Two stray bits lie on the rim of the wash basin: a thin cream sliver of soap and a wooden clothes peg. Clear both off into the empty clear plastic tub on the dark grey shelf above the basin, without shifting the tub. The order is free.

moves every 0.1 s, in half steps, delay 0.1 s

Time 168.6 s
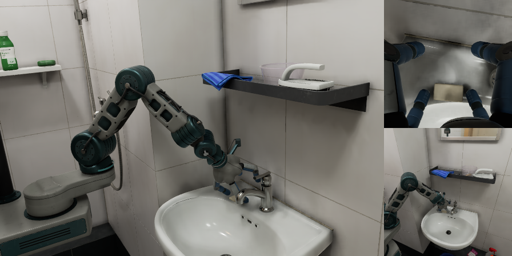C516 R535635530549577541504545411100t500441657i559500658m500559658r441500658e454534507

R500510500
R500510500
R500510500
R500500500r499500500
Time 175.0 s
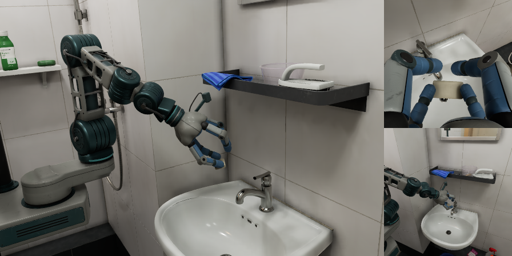C516 R516584484576565502457553427049t500475654i520500652m500544659r456500659e415509516

R498408449501510497500
R504404457
R510400466500502500500
R516398476
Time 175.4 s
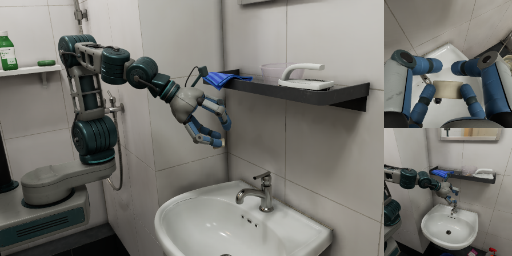C516 R515562472577563495451555432049t500475654i520500652m500544659r456500659e412509518

R523398488
R527398493
R532398498
R535400501499502498500
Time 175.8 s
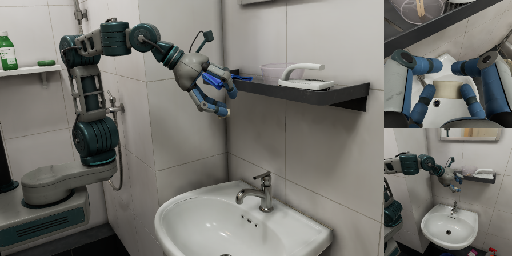C516 R519543470577563495451555432049t500475654i520500652m500544659r456500659e414509514

R543402504
R548404506
R560412508500500496500
R570422512501500493500
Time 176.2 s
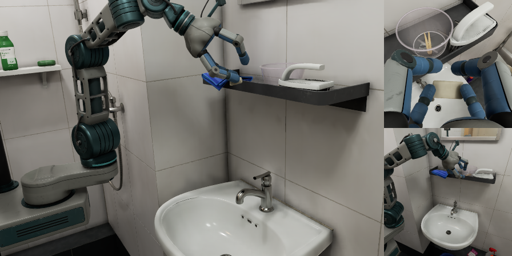C516 R529520471577563493450554433049t500475654i520500652m500544659r456500659e423509503

R583440522
R593458526500498494500e584522457
R590478530500498494500e573520483
R578492531e565524499
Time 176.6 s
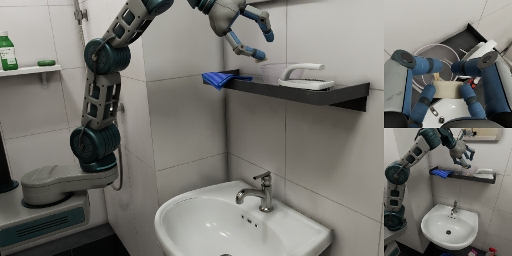C516 R547509475579561494451556433049t500475654i520500652m500544659r456500659e440512490

R560508525499500498500e552524506
R544520517501500502500e535520511
R528522510499500503500e522510510
R516518506499500503500
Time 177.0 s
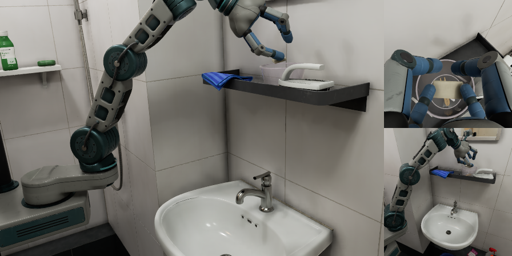C516 R558512480578562494451556433049t500475654i520500652m500544659r456500659e452517489

R509512505
hold
R500500500500500500500
hold
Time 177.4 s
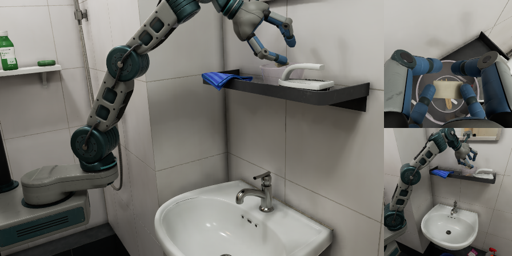C516 R560514481578563494450555433049t500475654i520500652m500544659r456500659e453518491

hold
hold
Rt500499500i501500500m500478493r522500493
Rt500490502i511500503m500488496r512500496
Rt500478504i526500505m500502498r498500498
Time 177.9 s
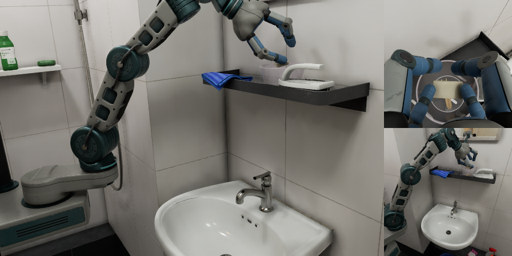C516 R559514480578563494450555433050t500475654i520500652m500544659r456500659e453518491

Rt500473504i532500505m500510499r490500499
Rt500480502i526500503m500512499r489500499
hold
Ri506500500m500505500r496500500
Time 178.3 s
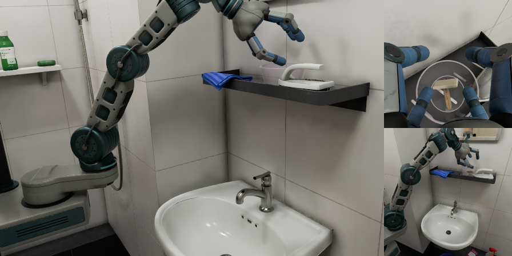C516 R559514480578563494450555433086t500447658i551500658m500552658r448500657e453518491

Rm500501500
hold
hold
R495486498500500496500t500492500i508500500m500508500r492500500
R491474495500500494500t500487500i513500500m500512500r488500500
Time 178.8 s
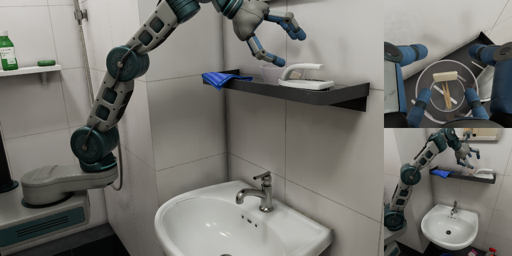C516 R559514481578562494451555433090t500446658i554500658m500555658r445500657e453518491

R481464491501500491500
R472462484500498489500
R450468473
R432480461500500500500
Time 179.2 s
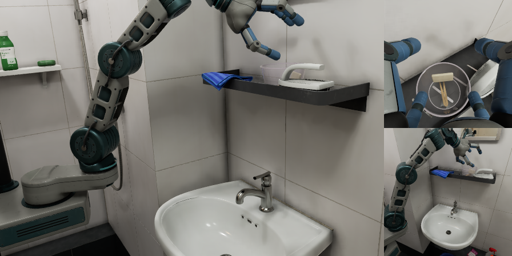C516 R556508479581558494454558433113t500434658i566500658m500566658r434500658e448515489

R423490456500500506500
R421496455501500508500e431482453
R421500455e424484447
R420500458500500506500e429490443
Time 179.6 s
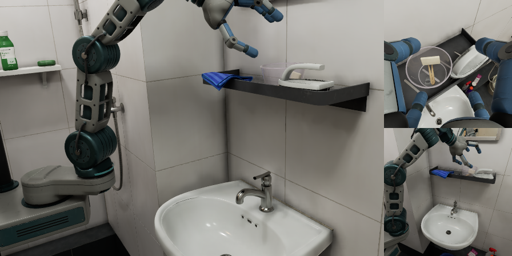C516 R541504470581559494453557433114t500433658i567500658m500566658r433500657e435510483

R430500462500500506500e442494444
R446500468500498506500e453496450
R460500477
R472500486502500504500
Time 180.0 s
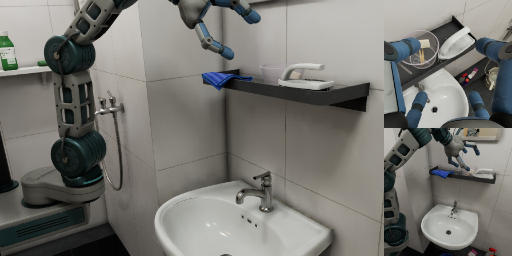C516 R525504461578562494451555432114t500433658i567500658m500566658r433500657e421509473

R487500495
R496500500
hold
hold
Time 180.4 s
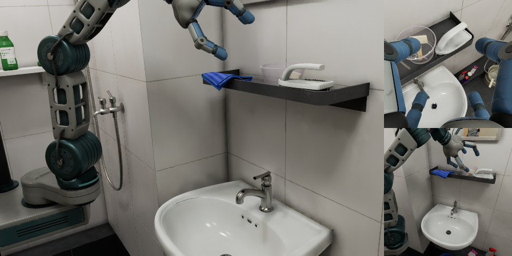C516 R522504460577563494450555433114t500433658i567500658m500566658r433500657e418509469

hold
hold
hold
hold
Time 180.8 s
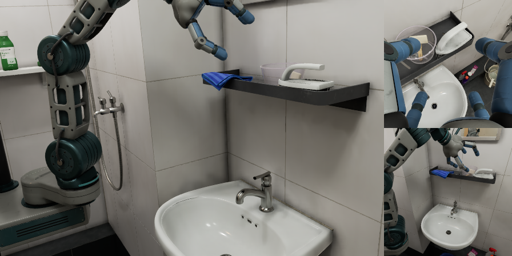C516 R522504460577563494450555433114t500433658i567500658m500566658r433500657e418509469

hold
hold
hold
hold
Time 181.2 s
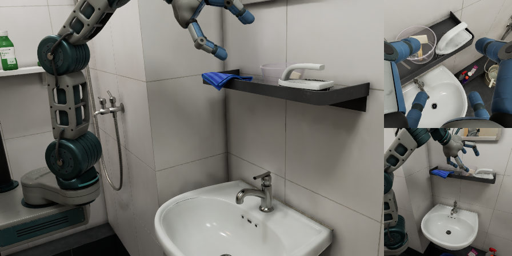C516 R522504460577563494450555433114t500433658i567500658m500566658r433500657e418509469

done
